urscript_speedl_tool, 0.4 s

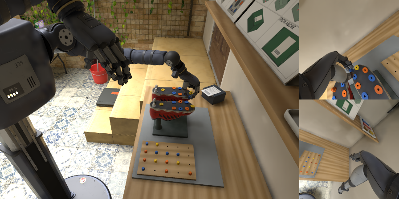R -105 231 415, 0 100 0, 89 0 -45, 96, tips 15 -12 123, 21 106 124, 4 106 125, -13 107 122, -28 104 102. L 207 587 789, 0 100 0, -99 0 13, 8, tips 15 -34 124, 24 -57 125, 6 -56 126, -10 -43 58, -22 -41 53. Base. Camera 843, 0 61 79, 100 0 0

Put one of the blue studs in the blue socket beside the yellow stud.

speedl(in_tool([0.000, 0.000, 0.000, 0.00, 0.00, 0.00]), a=5) # right
rq_move(0) # right
set_thumb([0.000, 0.000, 0.000]) # right
set_index([0.000, 0.000, 0.000]) # right
set_middle([0.000, 0.000, 0.000]) # right
set_ring([0.000, 0.000, 0.000]) # right
set_little([0.000, 0.000, 0.000]) # right
speedl(in_tool([-0.177, 0.021, 0.001, 0.00, 0.00, 0.06]), a=5) # left
rq_move(255) # left
set_thumb([0.000, 0.000, 0.000]) # left
set_index([0.000, 0.000, 0.000]) # left
set_middle([0.000, 0.000, 0.000]) # left
set_ring([0.000, 0.000, 0.000]) # left
set_little([0.000, 0.000, 0.000]) # left
set_base([0.000, 0.000, 0.000])
